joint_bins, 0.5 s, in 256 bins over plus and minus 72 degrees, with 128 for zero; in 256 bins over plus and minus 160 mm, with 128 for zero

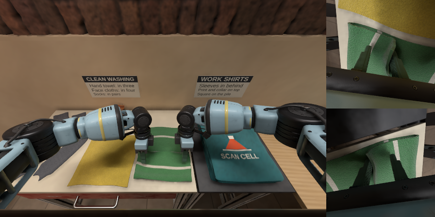R joints 94 23 -104 89 97 -78 -25, 405 -95 853, -32 0 -95, -95 0 32, 40. L joints 83 23 -90 89 87 -88 -25, 399 86 851, -32 0 -95, 95 -2 -32, 40. Torso joints 484. Base. Head 0 44. Camera 138 0 1411, 72 0 -69, 0 -100 0

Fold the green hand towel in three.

139 128 130 129 121 130 131 99 138 128 132 129 120 127 130 99 127 128 128 128 128 128
